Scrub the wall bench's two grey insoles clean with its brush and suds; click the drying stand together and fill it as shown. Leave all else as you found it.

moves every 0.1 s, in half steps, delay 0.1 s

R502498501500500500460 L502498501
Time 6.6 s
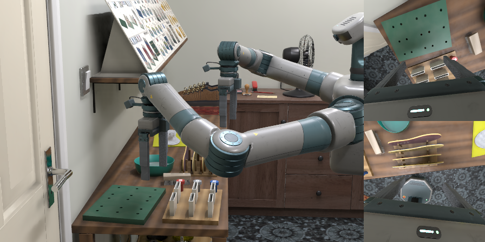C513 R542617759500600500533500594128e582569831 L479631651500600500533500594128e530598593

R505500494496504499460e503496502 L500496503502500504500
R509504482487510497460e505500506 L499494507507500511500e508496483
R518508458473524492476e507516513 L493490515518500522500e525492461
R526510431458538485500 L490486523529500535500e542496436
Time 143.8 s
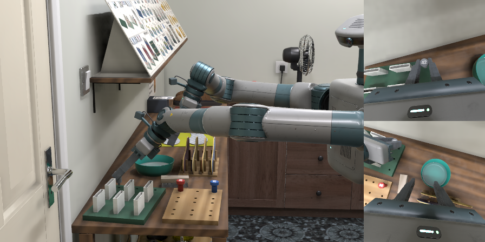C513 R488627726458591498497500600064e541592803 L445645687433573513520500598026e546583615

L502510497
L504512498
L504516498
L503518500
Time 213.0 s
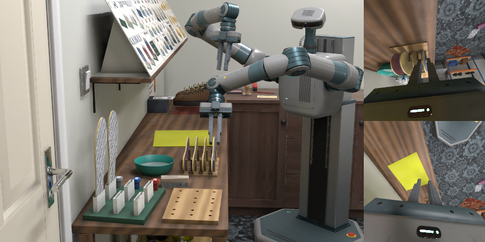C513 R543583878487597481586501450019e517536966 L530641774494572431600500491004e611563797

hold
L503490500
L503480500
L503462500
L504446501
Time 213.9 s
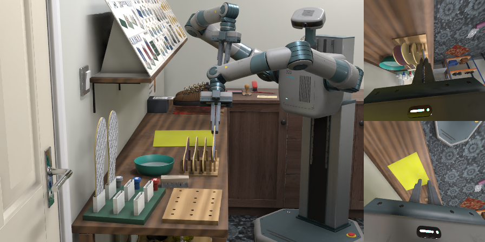C513 R543583878487597481586501450019e517536966 L531628774494573432600501492003e613557797

R494522429508494509500 L590422524531484512500e591444452
R489534397509492512500 L618426531542480515500e616452436
R481546368506488512500 L634426536552476515500e635462428
R474556351503484512500 L643424541556472513500e643472431
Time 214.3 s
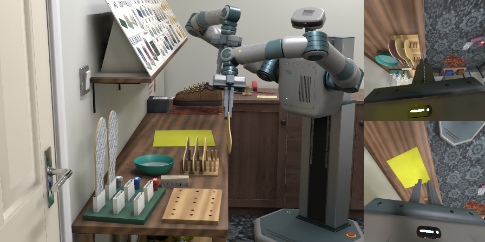C513 R541587866484597485588507453019e517535955 L545616778493583445600509502003e627548790

R469562344497482513500 L645422545557470511500e645480438
R466568342493482512500 L644422546557470509500e640488447
R465570343489482511500 L635426545555472507500e631496455
R462572344486480512500 L620432541550474504500
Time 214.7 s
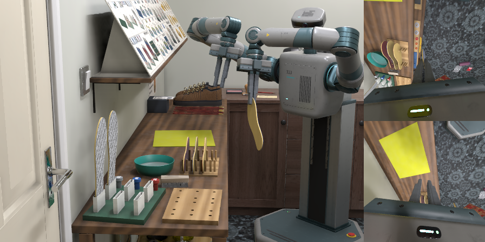C513 R536598839479596483591513461019e519540932 L569603785493596473597514522003e652543779

R459576344480480512500 L594446533539480502500
R457580347474478510500e500574422 L564462525527486501500
R452584351464478510500 L536478515516492499500
R447586357455476508500
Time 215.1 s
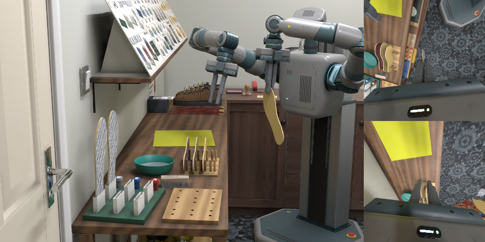C513 R529611813477593471595515471019e520550915 L585594790492599494593510535003e670543774

R444582370441474507500
R441576390431472504500
R445558424423472498500
R452542455424474494500
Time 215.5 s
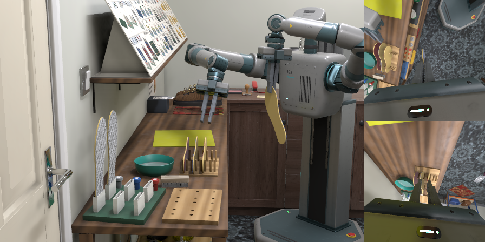C513 R520626791480578440598510481019e515568913 L585594791492600496593508536003e672543774

R465526480435480492500
R476518492452486493500
R488512493471492495500
R495510491
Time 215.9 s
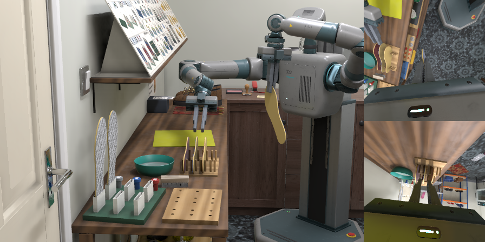C513 R514631786491553416600501490019e507589926 L585594791492600496593508536003e672543774

hold
hold
hold
hold
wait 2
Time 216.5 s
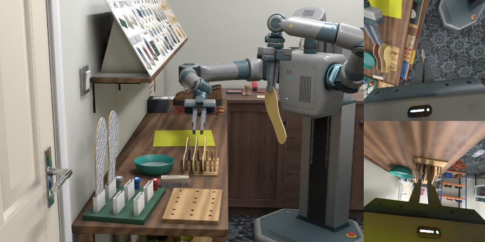C513 R513632785492550414600500491019e506594927 L585594791492600496593508536003e672543774

hold
L499498504
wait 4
R501502498
R501506496
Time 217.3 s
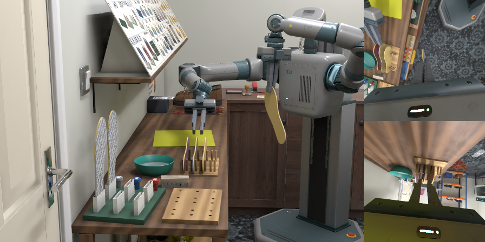C513 R513632785492550414600500491019e506594927 L585594791492600496593508536003e671543774

R500516487499498502500
R499520479
R498526470
R498526463
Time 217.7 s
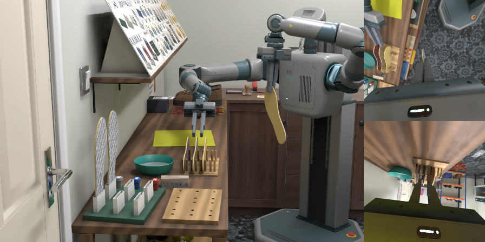C513 R513635782493550414600500492019e507595925 L585594791492600496593508536003e671543774

R499526459
R498522460
R497518468
R497512478
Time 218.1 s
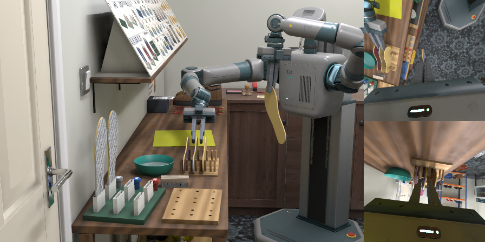C513 R513640775493550414600500492019e509597919 L585594791492600496593508536003e671543774

R500506487
hold
R502498501
hold
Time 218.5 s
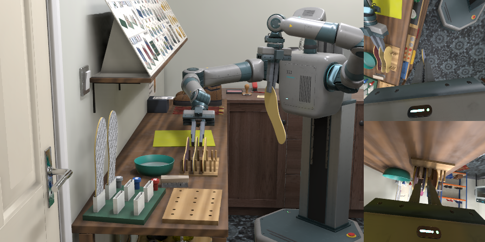C513 R512641772493550414600500492019e511598916 L585594791492600496593508536003e671543774

hold
hold
R502498504500500500481
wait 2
R502498501
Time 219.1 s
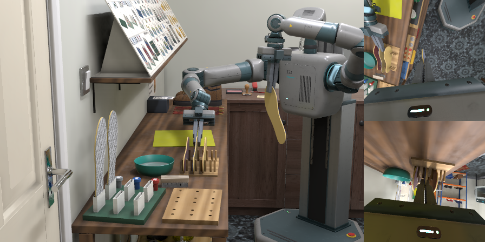C513 R512641773493550414600500492004e511598916 L585594791492600496593508536003e671543774

R502496501
R502490501
R500478503
R502458504
R502440504
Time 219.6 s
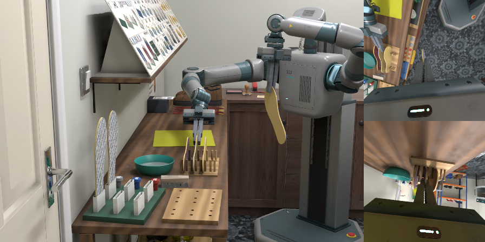C513 R512640772493550414600500492004e511597915 L585594791492600496593508536003e671543774

R502422504503500500500
R504412505510502500500
R505402516524506498500
R513396533541510496500
